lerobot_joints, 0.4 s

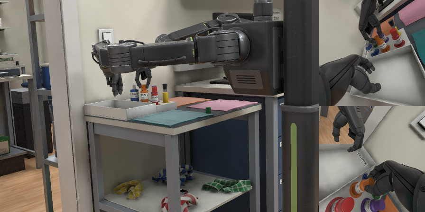R joints 107 13 -112 83 -105 51 -119, 609 41 910, 4 1 -100, 94 35 4, 14, tips 13 26 105, 20 54 105, 5 51 105, -8 36 47, -18 35 43. L joints 86 44 -81 76 103 -62 -30, 618 187 898, 0 0 -100, -53 85 0, 35, tips 13 -15 104, 20 -63 105, 5 -63 105, -8 -34 55, -18 -33 50. Torso joints 608. Base. Camera -671 1260 1095, 69 -71 -15, -72 -69 -5
{"right_j1.pos": 107.4, "right_j2.pos": 12.7, "right_j3.pos": -111.7, "right_j4.pos": 82.8, "right_j5.pos": -105.4, "right_j6.pos": 50.7, "right_j7.pos": -119.3, "right_grip.pos": 18, "right_thumb_x.pos": 13.2, "right_thumb_y.pos": 25.6, "right_thumb_z.pos": 104.7, "right_index_x.pos": 19.9, "right_index_y.pos": 53.6, "right_index_z.pos": 104.9, "right_middle_x.pos": 4.7, "right_middle_y.pos": 51.5, "right_middle_z.pos": 104.5, "right_ring_x.pos": -8.4, "right_ring_y.pos": 36.1, "right_ring_z.pos": 46.7, "right_little_x.pos": -18.3, "right_little_y.pos": 35.4, "right_little_z.pos": 42.8, "left_j1.pos": 85.5, "left_j2.pos": 43.9, "left_j3.pos": -80.9, "left_j4.pos": 76.1, "left_j5.pos": 102.6, "left_j6.pos": -62.0, "left_j7.pos": -29.6, "left_grip.pos": 44, "left_thumb_x.pos": 12.7, "left_thumb_y.pos": -15.4, "left_thumb_z.pos": 104.4, "left_index_x.pos": 20.0, "left_index_y.pos": -63.2, "left_index_z.pos": 105.2, "left_middle_x.pos": 5.0, "left_middle_y.pos": -63.4, "left_middle_z.pos": 105.3, "left_ring_x.pos": -8.4, "left_ring_y.pos": -33.6, "left_ring_z.pos": 55.4, "left_little_x.pos": -17.9, "left_little_y.pos": -32.7, "left_little_z.pos": 49.8, "t1.pos": 607.8, "forward.pos": 0.0, "left.pos": 0.0, "turn_left.pos": 0.0}

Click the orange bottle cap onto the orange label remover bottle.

{"right_j1.pos": 107.3, "right_j2.pos": 12.8, "right_j3.pos": -111.8, "right_j4.pos": 83.0, "right_j5.pos": -105.8, "right_j6.pos": 50.6, "right_j7.pos": -119.0, "right_grip.pos": 0, "right_thumb_x.pos": 13.2, "right_thumb_y.pos": 33.6, "right_thumb_z.pos": 102.7, "right_index_x.pos": 18.9, "right_index_y.pos": 50.6, "right_index_z.pos": 103.9, "right_middle_x.pos": 4.7, "right_middle_y.pos": 46.5, "right_middle_z.pos": 102.5, "right_ring_x.pos": -8.6, "right_ring_y.pos": 35.9, "right_ring_z.pos": 47.1, "right_little_x.pos": -17.9, "right_little_y.pos": 35.5, "right_little_z.pos": 42.9, "left_j1.pos": 85.5, "left_j2.pos": 43.9, "left_j3.pos": -80.9, "left_j4.pos": 76.1, "left_j5.pos": 102.6, "left_j6.pos": -61.9, "left_j7.pos": -29.6, "left_grip.pos": 44, "left_thumb_x.pos": 12.7, "left_thumb_y.pos": -14.9, "left_thumb_z.pos": 104.4, "left_index_x.pos": 19.9, "left_index_y.pos": -62.6, "left_index_z.pos": 105.1, "left_middle_x.pos": 5.0, "left_middle_y.pos": -63.5, "left_middle_z.pos": 105.2, "left_ring_x.pos": -8.5, "left_ring_y.pos": -33.6, "left_ring_z.pos": 55.5, "left_little_x.pos": -17.3, "left_little_y.pos": -32.7, "left_little_z.pos": 49.0, "t1.pos": 607.8, "forward.pos": 0.0, "left.pos": 0.0, "turn_left.pos": 0.0}
